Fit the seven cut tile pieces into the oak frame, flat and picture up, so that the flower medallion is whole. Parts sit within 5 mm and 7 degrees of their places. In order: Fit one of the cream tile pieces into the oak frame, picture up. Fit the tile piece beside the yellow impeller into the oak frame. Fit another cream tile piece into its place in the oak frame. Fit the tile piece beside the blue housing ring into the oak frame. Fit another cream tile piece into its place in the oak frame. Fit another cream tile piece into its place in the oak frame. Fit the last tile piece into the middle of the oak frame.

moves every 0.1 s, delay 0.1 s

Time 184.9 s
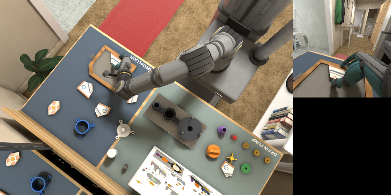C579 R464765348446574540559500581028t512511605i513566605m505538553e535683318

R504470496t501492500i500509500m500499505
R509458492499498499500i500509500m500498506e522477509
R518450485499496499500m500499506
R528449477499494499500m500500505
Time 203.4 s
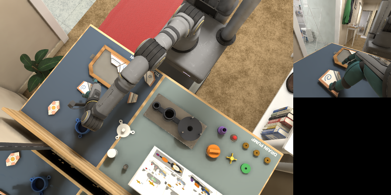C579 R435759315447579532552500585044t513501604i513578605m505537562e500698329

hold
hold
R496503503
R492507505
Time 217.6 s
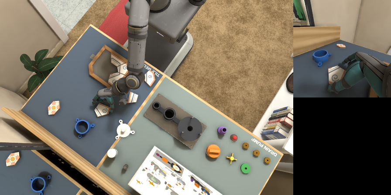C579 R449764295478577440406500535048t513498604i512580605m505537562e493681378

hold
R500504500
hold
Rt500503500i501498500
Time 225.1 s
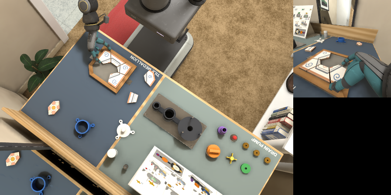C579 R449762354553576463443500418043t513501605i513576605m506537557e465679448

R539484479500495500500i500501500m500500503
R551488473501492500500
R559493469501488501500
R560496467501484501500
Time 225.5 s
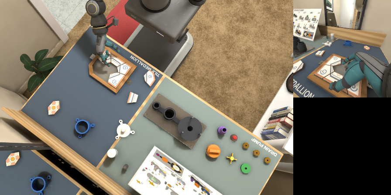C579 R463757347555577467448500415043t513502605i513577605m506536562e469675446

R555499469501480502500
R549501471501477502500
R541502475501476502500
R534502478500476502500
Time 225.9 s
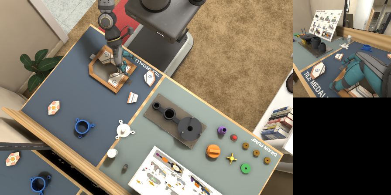C579 R482757337559579482470500405043t513502605i513577605m506536562e466674435

R526501481500476502500
R521501484500476503500
R517501486500476503500
R514501488500476503500
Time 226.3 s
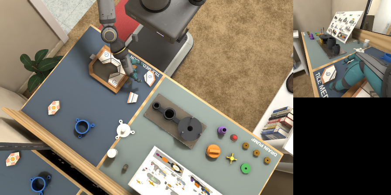C579 R490757332560580497495500400043t513502605i513577605m506536562e464674422

R511501489500476502500
R509501491500476502500
R507501492499476502500
R506501493499476503500
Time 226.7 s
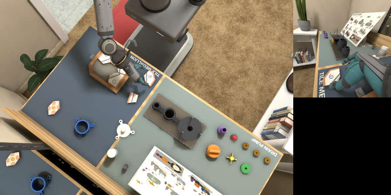C579 R495758328555582516527500404043t513502605i513577605m506536562e463677412

R504501493499477503500
R503501494499478502500
R502500495499481502500
R501500497499484501500
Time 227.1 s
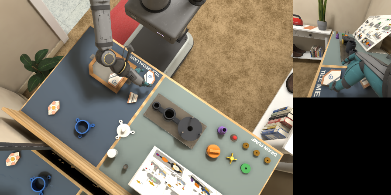C579 R496758326547584529552500415043t513502605i513577605m506536562e461682404

R501500498499488501500
R500500499499492501500
hold
R500499500500498500500
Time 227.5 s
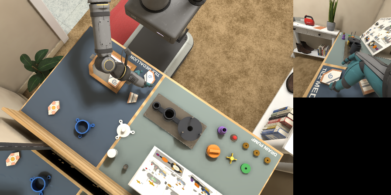C579 R496759326541585534563500423043t513502605i513577605m506536562e461685399

hold
hold
hold
R503503503
R506507506
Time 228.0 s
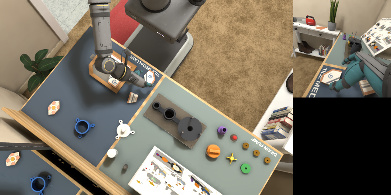C579 R497758326541585534564500423043t513502605i513577605m506536562e461686398

R509515509
R509521509
R507522507
R503517504499500500500
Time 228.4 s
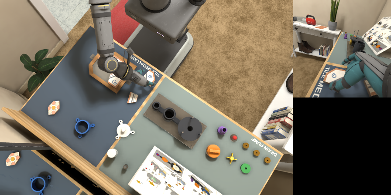C579 R499763328541585534564500423043t513502605i513577605m506536562e460686399

R501510502
hold
hold
Rt500502500i500497500
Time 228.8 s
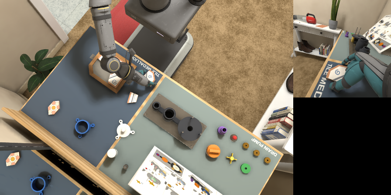C579 R500767329541585534564500423043t513502605i513577605m506536562e459688398

Rt500504500i500495500
R499499500t500504500i500495500
Rt500504500i500495500
Rt500504500i500495500
Ri500495500
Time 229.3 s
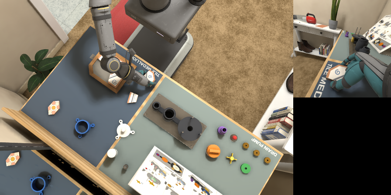C579 R500767329541585534564500423037t513505605i513572605m506536562e459688398

Rt500504500i500499500
Rt500502500i500497500
Rt500507500i500493500m500500498
Rt501510499i501488499m500500497
hold
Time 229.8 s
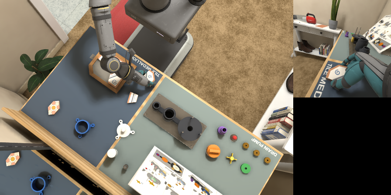C579 R500767329541585534564500423033t513507605i513570605m506536562e459688398

Rt500512499i501488499m500500497
Rm500500497
hold
Rm500500497
hold
R500499500
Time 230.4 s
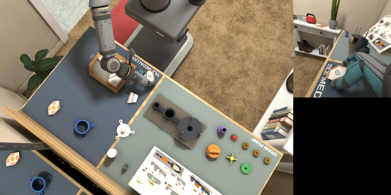C579 R500767329541585534564500423032t512508604i513568605m506536556e459688398

R500493500m500500498
R499487499500501500500
R494482495500505500500
R488480490500509500500
R481483484500515500500m500501499
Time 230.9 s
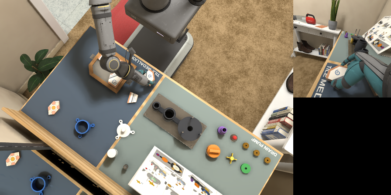C579 R500764329541585533563500422032t512508604i513568605m506536554e460686399

R476487480500519500500
R473492478500523500500
R472495478500524500500
R472498479500525500500
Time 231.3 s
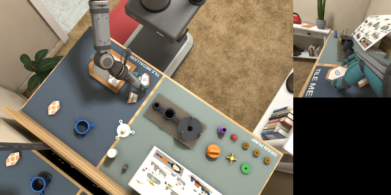C579 R493759322547585524546500411033t512508604i513568605m506537553e461684402

R473499480500525500500
R475500482500525500500
R475499484500525500500
R476499486500525500500
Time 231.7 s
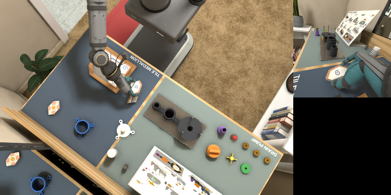C579 R484759315552585510518500402033t512508604i513568605m506537553e461682403

R476499487500524500500
R477500488500524500500
R478500490499524500500
R479500492499525500500
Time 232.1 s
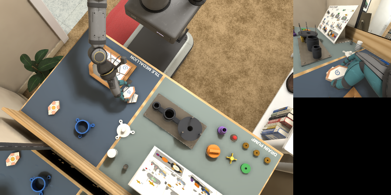C579 R475759309553585495489501401033t512508604i513568605m506537553e462680405

R480500493500525500500
R480499494500525500500
R481499495500524500500t502512500
R482499498500524500500
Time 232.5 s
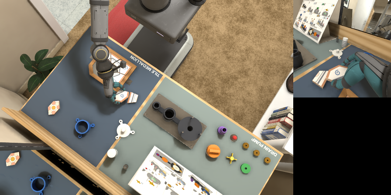C579 R468759306549585479461500408033t512508604i513568605m506537553e465678405

R482500499500524500500
R484500501500525501500
R484500502500525501500
R485499504500525501500
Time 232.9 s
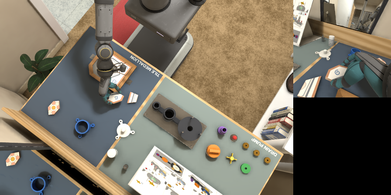C579 R462759305541584466436500423033t514508605i513568605m506537553e469674405

R485499505500524500500
R486499506500524500500
R487500508500524500500t499512499
R488499509500525500500
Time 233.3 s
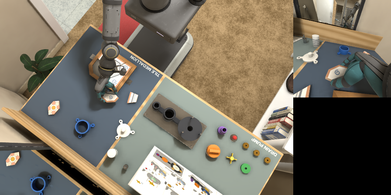C579 R456759306529585456417500445033t514508605i513568605m506537553e477670402

R488500511500525500500
R489500513501525500500
R489500514501525500500e507498498
R490500515501524500500
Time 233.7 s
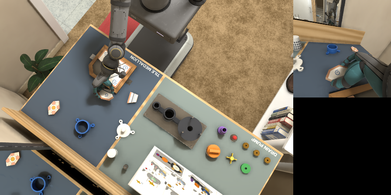C579 R452759309515584449404500472032t512508605i513569605m506537553e484668400

R491500517500524500500
R492500518500524500500
R492500519500525500500
R492500521500525500500
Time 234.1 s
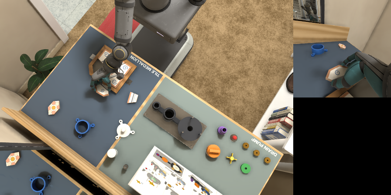C579 R448759315500585447400500500032t512508605i513569605m506537553e486668399

R493500522500525500500
R494499524500524500500
R494499525501524500500
R494500526501524500500
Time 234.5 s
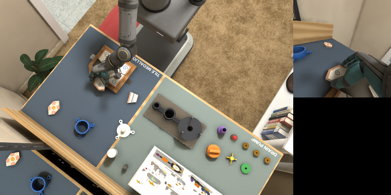C579 R445759322485584449404501530032t512508605i513569605m506537553e487668398

R495500527500525500500
R496501528500525500500
R497501529500523500500
R497502527501520500500
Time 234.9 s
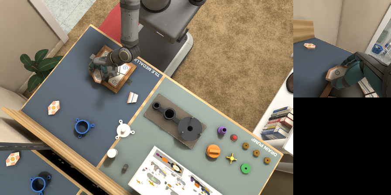C579 R443759332471584455417501556032t512508605i513569605m506537553e487668398

R498504523501517500500
R498506516500512500500
R499507509500507500500
R499505504500503500500
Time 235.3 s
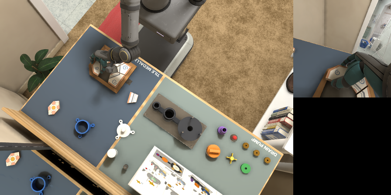C579 R443760340462585463430500571032t512508605i513569605m506537553e487668397

hold
hold
hold
R500503500
R500505500
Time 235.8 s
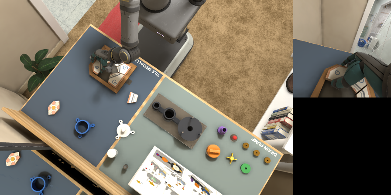C579 R442761341461585464433500574032t512508605i513569605m506537553e487669396

R500506500
R500505500t502512499
R500505500
R499504500
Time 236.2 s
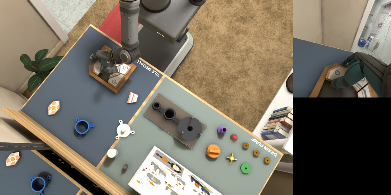C579 R443763341461585464433500574032t513508605i513569605m506537553e486670395

R498503500
hold
R498500501500501500500
R498500501500502500500t500509499i501491499
